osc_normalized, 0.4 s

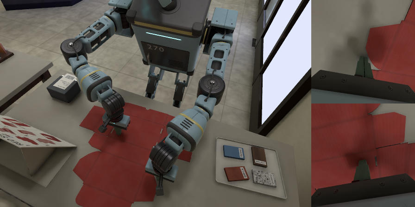R 536 -85 15, 1 0 -100, 3 -100 0, 0. L 679 171 21, -1 0 -100, -2 -100 0, 0. Base. Camera 937 205 778, -63 -18 -76, -32 95 4

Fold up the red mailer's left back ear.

[0.145, 0.013, 0.082, -0.005, 0.007, -0.021, 1.00, -0.253, 0.140, 0.032, -0.009, -0.007, -0.068, 0.91, 0.000, 0.000, 0.000]
